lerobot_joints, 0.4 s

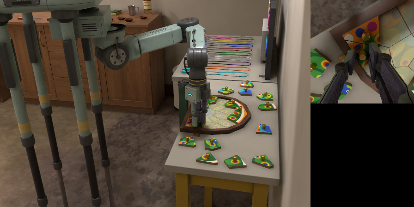R joints -32 96 87 127 -97 -89 -53, 552 -200 40, 0 0 -100, 67 74 0, 24. Torso joints 611. Base. Camera 447 -1404 707, -4 90 -44, 100 2 -5
{"j1.pos": -32.4, "j2.pos": 95.8, "j3.pos": 86.8, "j4.pos": 127.1, "j5.pos": -96.5, "j6.pos": -88.9, "j7.pos": -52.6, "grip.pos": 20, "t1.pos": 610.7, "forward.pos": 0.0, "left.pos": 0.0, "turn_left.pos": 0.0}

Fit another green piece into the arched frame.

{"j1.pos": -31.9, "j2.pos": 97.1, "j3.pos": 84.3, "j4.pos": 126.6, "j5.pos": -99.1, "j6.pos": -90.2, "j7.pos": -53.6, "grip.pos": 20, "t1.pos": 611.6, "forward.pos": -0.1, "left.pos": 0.0, "turn_left.pos": 0.0}
